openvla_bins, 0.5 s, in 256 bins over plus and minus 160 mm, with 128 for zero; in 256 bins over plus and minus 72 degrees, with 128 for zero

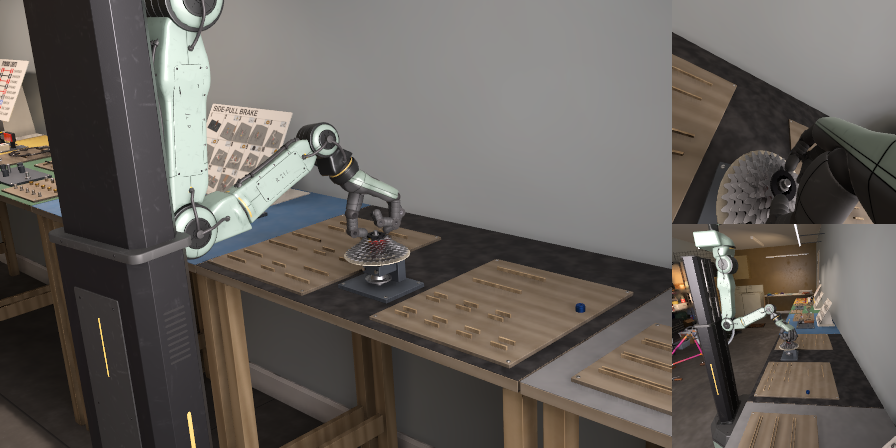R 87 27 1862, 7 96 29, 93 -16 32, 20, tips 22 28 129, 23 84 131, 8 52 89, -13 48 80. Base. Camera 691, -8 -95 -29

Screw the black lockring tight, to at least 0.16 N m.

128 128 128 124 75 111 46 128 128 128 128 128 128 128 128 128 128 128 128 128 128 128
